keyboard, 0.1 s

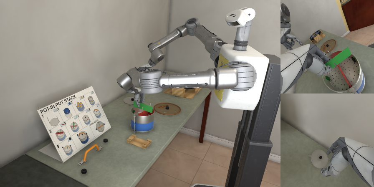R 45 601 1712, 1 100 0, -84 1 54, 36, tips 13 15 134, 17 87 136, 7 47 80, -11 43 72. L 21 667 1400, 8 100 5, -63 9 -77, 0, tips 17 -43 134, 25 -58 135, 7 -56 135, -11 -46 60. Base. Camera 822, 1 39 92, 100 -4 0

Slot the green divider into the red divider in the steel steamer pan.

L> f4
